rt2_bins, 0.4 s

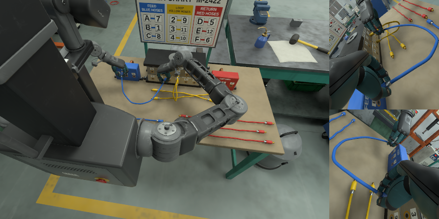R 543 -167 949, 6 0 -100, 23 97 2, 11, tips 15 30 125, 24 55 125, 6 57 126, -10 43 56. L 556 107 948, 6 -1 -100, -20 98 -2, 11, tips 15 -31 124, 24 -56 125, 6 -59 125, -10 -43 55. Base. Camera -169 -276 1652, 57 8 -82, 14 -99 0

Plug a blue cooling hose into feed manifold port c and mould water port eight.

0 146 144 76 130 127 160 255 128 128 128 128 128 128 128 128 128 128 128 128 138 102 76 128 129 101 255 128 128 128 128 128 128 128 128 128 128 128 128 128 128 128
